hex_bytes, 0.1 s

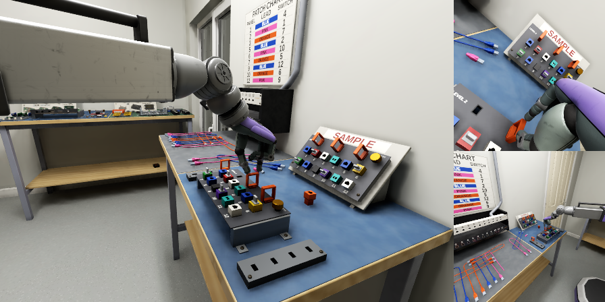R 67 189 484, 1 100 0, 93 -1 38, 3, tips 15 32 122, 15 64 123, 6 36 87, -9 32 78, -18 32 70. Base. Camera 285, 0 29 96, 100 -2 0

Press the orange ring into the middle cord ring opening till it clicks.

800800800800800800FFF80181A8008007ED7F2800800800800800800800800800800800800
